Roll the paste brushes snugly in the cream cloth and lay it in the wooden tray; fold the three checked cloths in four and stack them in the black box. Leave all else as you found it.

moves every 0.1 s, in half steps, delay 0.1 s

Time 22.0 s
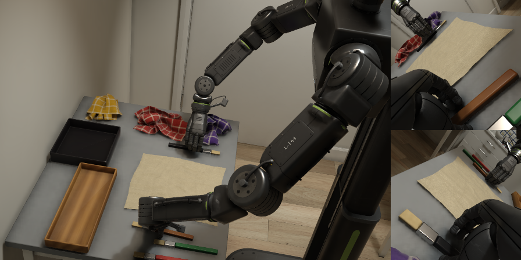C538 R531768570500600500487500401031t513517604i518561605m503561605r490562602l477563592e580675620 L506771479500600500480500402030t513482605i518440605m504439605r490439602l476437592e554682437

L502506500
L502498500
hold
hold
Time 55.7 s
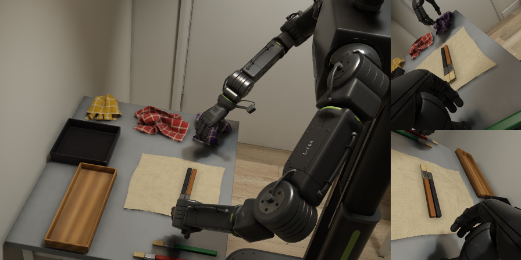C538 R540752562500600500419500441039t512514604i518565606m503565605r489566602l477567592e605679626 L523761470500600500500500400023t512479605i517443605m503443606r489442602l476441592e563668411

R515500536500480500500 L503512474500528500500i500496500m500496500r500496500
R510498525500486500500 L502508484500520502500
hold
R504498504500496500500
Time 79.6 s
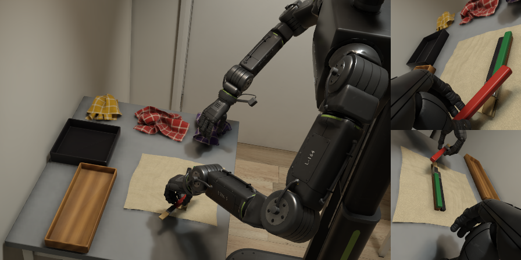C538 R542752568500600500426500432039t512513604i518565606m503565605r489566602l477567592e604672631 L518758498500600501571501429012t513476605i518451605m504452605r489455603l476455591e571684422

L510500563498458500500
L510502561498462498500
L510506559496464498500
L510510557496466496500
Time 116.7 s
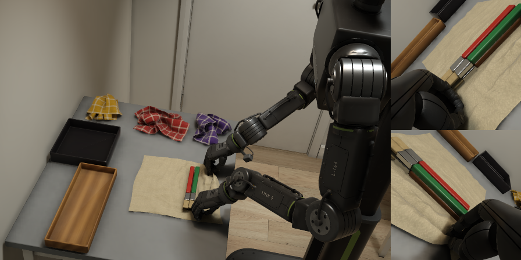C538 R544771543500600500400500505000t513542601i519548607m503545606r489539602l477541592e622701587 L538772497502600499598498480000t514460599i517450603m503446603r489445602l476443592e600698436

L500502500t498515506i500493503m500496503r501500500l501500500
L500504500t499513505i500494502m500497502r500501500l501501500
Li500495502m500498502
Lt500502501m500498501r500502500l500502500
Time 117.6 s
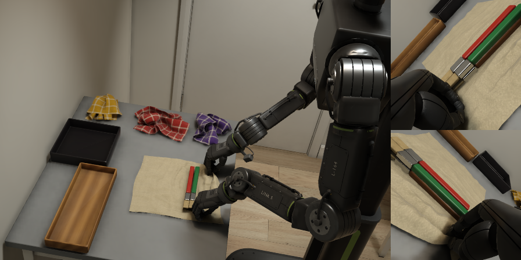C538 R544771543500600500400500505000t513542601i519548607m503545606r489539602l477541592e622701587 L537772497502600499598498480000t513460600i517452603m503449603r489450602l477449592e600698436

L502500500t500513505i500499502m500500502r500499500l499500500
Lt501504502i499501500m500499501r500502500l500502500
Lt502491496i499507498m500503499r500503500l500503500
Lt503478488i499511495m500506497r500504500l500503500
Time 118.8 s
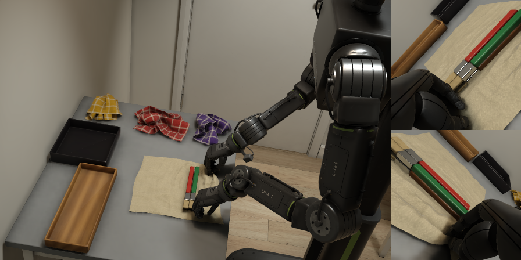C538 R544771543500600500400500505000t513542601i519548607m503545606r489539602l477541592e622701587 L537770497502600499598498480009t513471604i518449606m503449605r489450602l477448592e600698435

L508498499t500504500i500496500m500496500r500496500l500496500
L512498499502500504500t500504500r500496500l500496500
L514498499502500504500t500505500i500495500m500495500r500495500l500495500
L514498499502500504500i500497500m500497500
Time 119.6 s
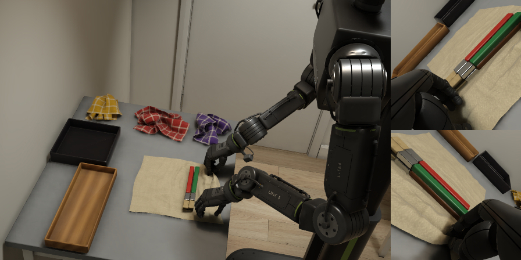C538 R544771543500600500400500505000t513542601i519548607m503545606r489539602l477541592e622701587 L540769497498600501598502480028t512481604i518440605m503440605r489440602l476438592e604697434

L506502501
L504504500
L502506500
L502508500
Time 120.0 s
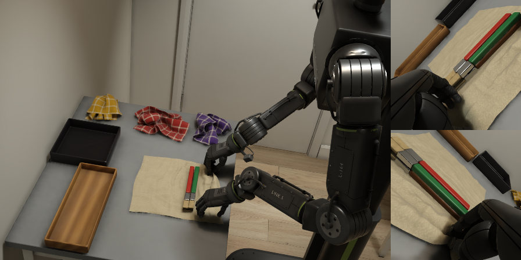C538 R544771543500600500400500505000t513542601i519548607m503545606r489539602l477541592e622701587 L541769497496600500598504480036t512485604i518437605m503437605r489436602l476434592e605697434

L502510500
L500510500
L500508500
hold
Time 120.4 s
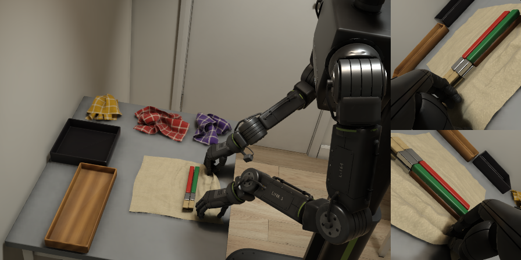C538 R544771543500600500400500505000t513542601i519548607m503545606r489539602l477541592e622701587 L541771497496600500598504480036t512485604i518437605m503437605r489436602l476434592e606697435

hold
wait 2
L502500500
L502502500
L502504500
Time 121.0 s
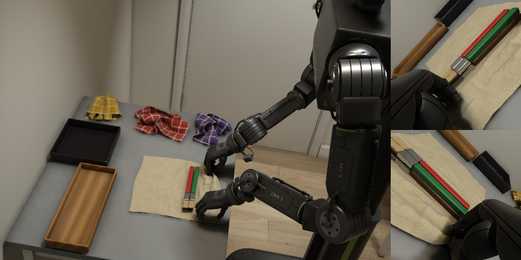C538 R544771543500600500400500505000t513542601i519548607m503545606r489539602l477541592e622701587 L541771497496600500598504480036t512485604i518437605m503437605r489436602l476434592e605697435

L502506500
L500508500
L500506500
hold
hold
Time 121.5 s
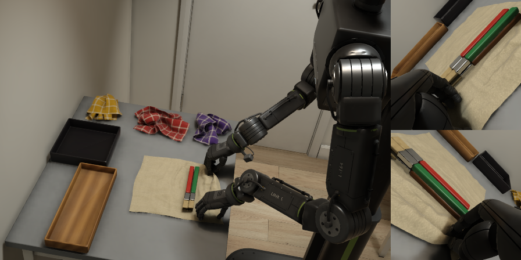C538 R544771543500600500400500505000t513542601i519548607m503545606r489539602l477541592e622701587 L541772497496600500598504480036t512485604i518437605m503437605r489436602l476434592e605697435

L500504498t501500501
Lt502500501
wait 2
Lt501498500r500503500l500503500
L500504500t501493499i500503500m500502500r500506500l500506500
Lt501487497i500506499m500503499
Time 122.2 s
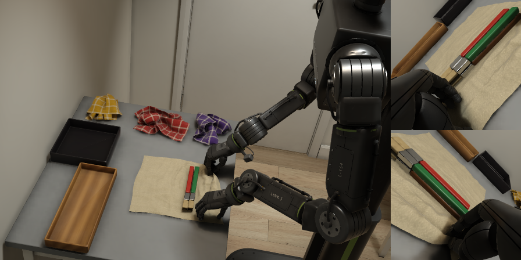C538 R544771543500600500400500505000t513542601i519548607m503545606r489539602l477541592e622701587 L541772497496600500598504480036t512485605i518437605m503437605r489438602l476436592e605697435

L498504500502500502500t502478494i499511498m500506498
L496502502t502481495i499510498m500506499r500502500l501502500
Lt502480493i500512497m500508499r500503500l501503500
L498500502i500509498m500507499r500504500l500505500
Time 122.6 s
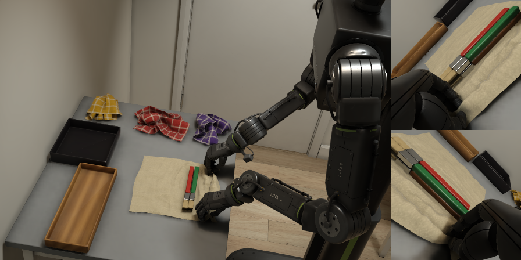C538 R544771543500600500400500505000t513542601i519548607m503545606r489539602l477541592e622701587 L541772497496600501598504480006t514464599i517448603m503443604r489443602l477441592e605698436

L498502500t500493497m500506499r500505500l500505500
L498504500t500496499r500505500l500505500
L498506500t500499501i500505499m500502501r500504500l500504500
L498506500i500506499r500504500l500503500
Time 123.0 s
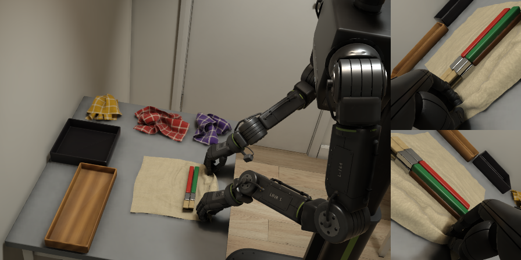C538 R544771543500600500400500505000t513542601i519548607m503545606r489539602l477541592e622701587 L540772497496600501598505480000t514460599i517449604m503450603r489449602l477447592e605698436

L496506500l500503500
Lt500494498i500507498m500502499r500503500
L496506500t500494498l500502500
L496504500t501489495i499509497m501504499
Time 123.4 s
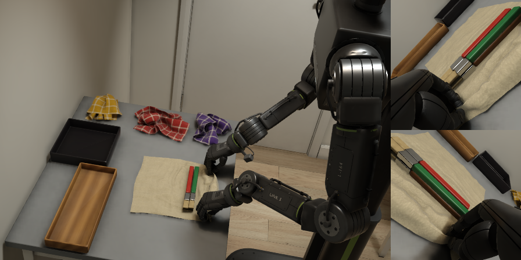C538 R544771543500600500400500505000t513542601i519548607m503545606r489539602l477541592e622701587 L540772497495600501598505480000t514461600i518451604m503451604r489452602l477450592e605698436

Lt502485493i499512496m501505499
L496504500t502484492r500501500
L496504500i499513495m500505498l500502500
Lt502483491i499514495m500505498r500502500
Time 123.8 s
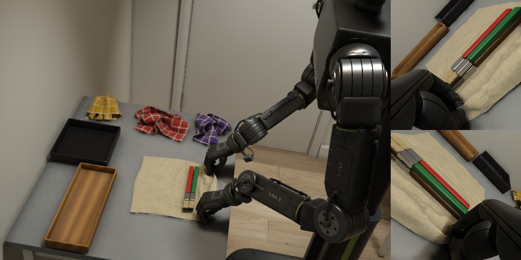C538 R544771543500600500400500505000t513542601i519548607m503545606r489539602l477541592e622701587 L539772497495600501598505480000t514461601i518451605m504452604r489453602l477451592e604698436

hold
L498504500i499515494m500505498l500501500
Lt502482491m500506498r500501500l500501500
Lr500501500
Ll500501500
Lt503481490i500516494r500501500
Lm501506497
Lr500501500
Ll500501500
hold
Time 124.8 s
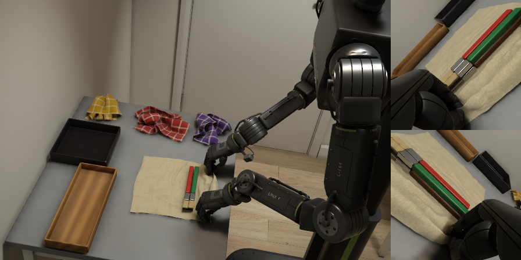C538 R544771543500600500400500505000t513542601i519548607m503545606r489539602l477541592e622701587 L539772497495600502598505480000t513461601i515451605m503453604r489457602l476455592e604698436

hold
R500496500 L498502498498500498500i501517493
R500492500 L498498498498500496500
R498490502 L498494498497500494500
R498488502 L498490500
R498486502 L498486500497498494500
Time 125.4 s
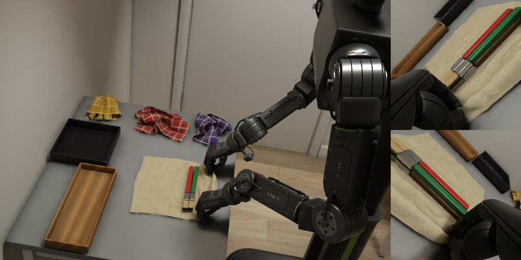C538 R544771543500600500400500505000t513542601i519549607m503545606r489539602l477541592e622701588 L539772497497600501598503480000t513461601i514450605m503453604r489457602l476455592e603698436

R498484502 L498484502499500494500
R494484503500502496500 L494482501497500492500
R492484503499502490500 L490480501497500488500
R485482505499500486500 L486478501497500486500
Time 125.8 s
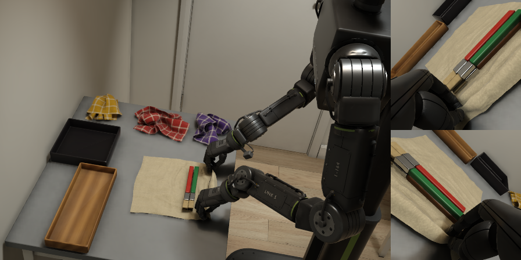C538 R544768543500600500400500506000t513542601i519549607m503545606r489539602l477541592e622701588 L538770497500600500598499480000t513461601i514450605m503453604r489457602l476455592e602698435

R484480502500500484500 L482478500498500484500
R480480504500500484500 L482480502496500483500
R480480504500500482500 L480480502496500483500
R478482504498500482500 L480482504496500481500
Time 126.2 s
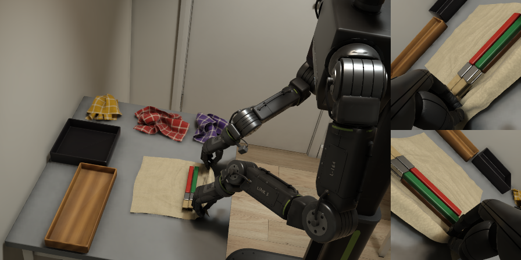C538 R541766544508600499401508506000t513542601i519549607m503545606r489539602l477541592e618701589 L536766497509600498598491481000t513460601i514450605m503454604r489457602l476455592e597697435

R478486502498500480500 L478484504496500481500
R476488504498500480500 L476486504496500480500
R476488504498500480500i497480491 L476488504496500480500
R474490503498500478500 L474490503496500480500
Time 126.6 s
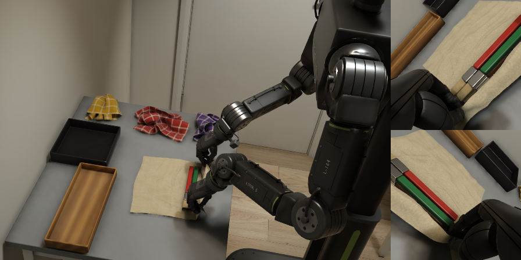C538 R538764544517598499402517506000t513542601i519549607m503545606r489539602l477541592e612701589 L533764498517598496597482481000t513460601i514450605m503454604r489457602l476455592e591698436

R474490503500498480500 L474492503496500480500
R480494504500498484500 L480494502
L488496501499500490500
hold
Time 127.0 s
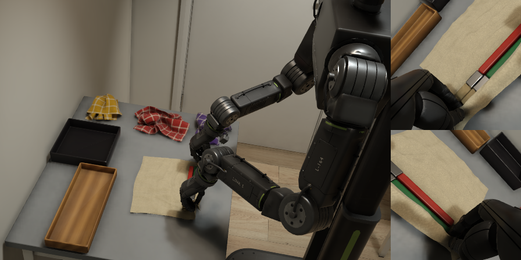C538 R534762545528596498404529506000t512542601i518549607m503545606r489539602l477541592e605701587 L529763498528596494594471481000t513460601i514450605m503454604r489457602l476455592e585698439

hold
R502498500 L502498500
hold
hold
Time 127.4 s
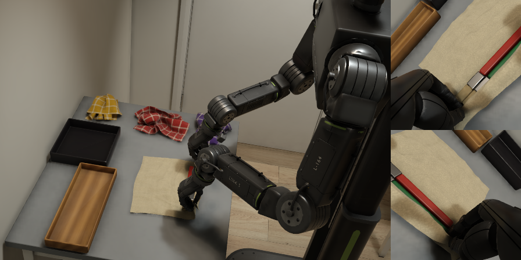C538 R533762545531595498405531505000t512542601i518549607m503545606r489539602l477541592e604701587 L528762498531595494593468481000t513460601i514450605m503454604r489457602l476455592e584698439

R494500501501500494500 L494500501498500496500
R488500501499500488500 L488502503497500488500
R482500500500500482500 L481502504496500483500
R480502502498500480500 L480504504496500480500
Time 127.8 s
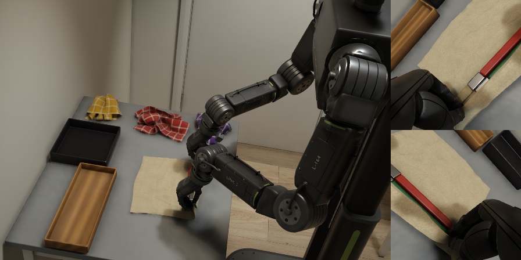C538 R532762545535594498406535505000t512542601i518549607m503545606r489539602l477541592e602701587 L527763498534594493592465482000t513460601i514450605m503454604r489457602l476455592e582698440

R480502500498500478500e449490491 L480504504496500480500
R480502500498500478500e444488494 L481502504496500478500
R482502500498500478500e442486496 L483502504494500477500e451492525
R482502502498500478500e442484496 L483502506494500477500e447488523
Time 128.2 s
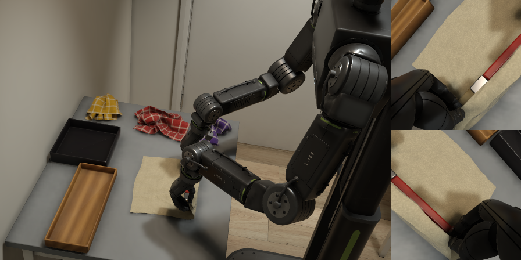C538 R529762545546589497411546505000t512542601i518549607m503545606r489539602l477541592e595700585 L524763499545589491587454483000t513460601i514450605m503454604r489457602l476455592e576697444

R482504502498500478500e444482494 L483504506496500480500e447484523
R484504502498500480500e444480492 L481504504496500480500e449484523
R484504500498500480500e444478494 L483506504496500480500e451484525
R484504500500500480500e442474496 L484504502496500480500e453482527
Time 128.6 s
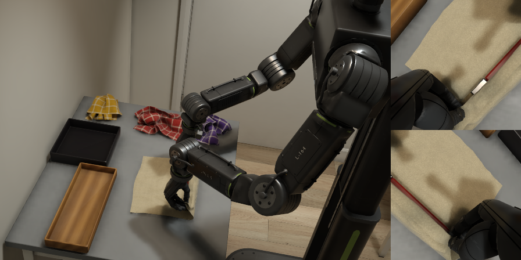C538 R526763545556583496417556505000t512542601i518549607m503545606r489539602l477541592e586697584 L521764500555583489581444484000t514460601i514450605m503454604r489457602l476455592e569695448

R484506502500500480500e440474492 L486506503496500481500e455482530
R486506503500500480500e443472488 L484506502496500481500e455480530
R486508503498500480500e448474481 L486508503496500481500e456480534
R486506503498500480500e450476477 L488508503496500481500e458480536
